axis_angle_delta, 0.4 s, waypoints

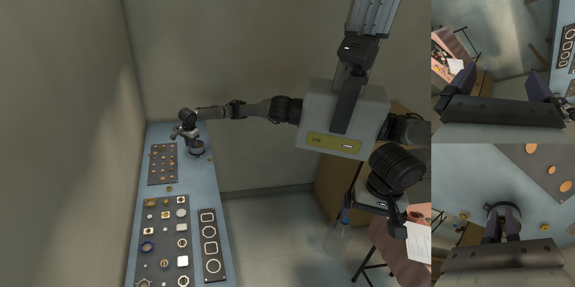R 85 -677 71, 0 0 -100, -28 -96 0, 12. L 580 62 386, 0 0 -100, 0 -100 0, 94. Camera 1078 -129 914, -74 -30 -60, -36 93 -1

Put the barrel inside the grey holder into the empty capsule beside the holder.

right position: 9.6 -6.8 -1.1; rotation: -0.73 0.43 -0.53 0.1; gripper: 2.6
left position: 0.0 0.0 0.0; rotation: -0.22 -0.21 0.95 0.1
